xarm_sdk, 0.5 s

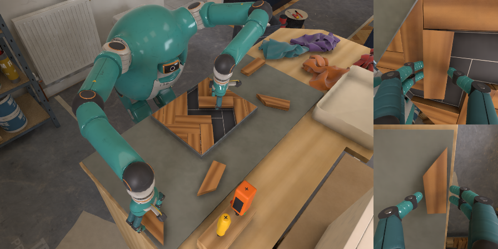R 599 -514 54, 0 0 -100, 6 -100 0, 53, tips 0 -35 146, 12 35 147, -12 35 147. L 415 17 54, -17 16 -97, 70 -68 -23, 44, tips 0 31 146, 12 -30 147, -12 -30 147. Base. Camera 898 -661 841, -46 47 -76, 71 71 1
right.set_servo_cartesian([599.3, -514.2, 54.2, 180.0, -0.1, 3.5])
right.set_gripper_position(356)
right.move_thumb(0.0, -35.3, 145.5)
right.move_index(11.5, 34.6, 146.6)
right.move_middle(-11.5, 34.5, 146.6)
left.set_servo_cartesian([414.5, 17.4, 54.0, -166.7, 0.3, 45.7])
left.set_gripper_position(297)
left.move_thumb(0.0, 31.0, 145.5)
left.move_index(11.5, -30.1, 146.7)
left.move_middle(-11.5, -30.2, 146.9)
base.move(0.0, 0.0, 0.0)

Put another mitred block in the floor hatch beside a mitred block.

right.set_servo_cartesian([599.5, -514.1, 36.8, 180.0, -0.1, 3.5])
right.set_gripper_position(354)
right.move_thumb(0.0, -35.6, 145.6)
right.move_index(11.5, 34.8, 146.6)
right.move_middle(-11.5, 34.8, 146.5)
left.set_servo_cartesian([415.0, 20.5, 46.5, -166.6, 0.3, 45.7])
left.set_gripper_position(198)
left.move_thumb(0.0, 17.0, 142.4)
left.move_index(11.5, -19.1, 144.5)
left.move_middle(-11.5, -19.1, 144.8)
base.move(-0.1, -0.1, 0.0)
